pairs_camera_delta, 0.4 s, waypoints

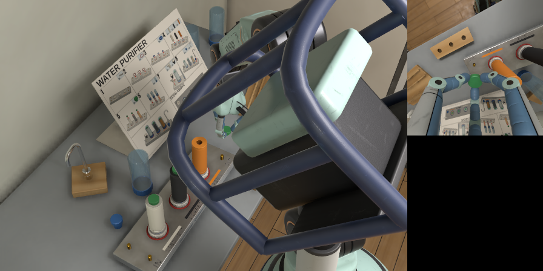R 62 -20 1354, 1 66 75, -99 9 -7, 23, tips 0 -20 146, 17 10 146, -17 9 146. Base. Camera 1189, 0 -66 -75

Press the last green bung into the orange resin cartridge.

position x=-64 y=-8 z=-52 rotation rx=-0.2 ry=-6.7 rz=-7.2 grip=-14 thumb thumb_x=+0 thumb_y=+8 thumb_z=-3 index index_x=-10 index_y=-6 index_z=-5 middle middle_x=+9 middle_y=-6 middle_z=-5 | base forward=+0 left=+0 turn_left=+0.0
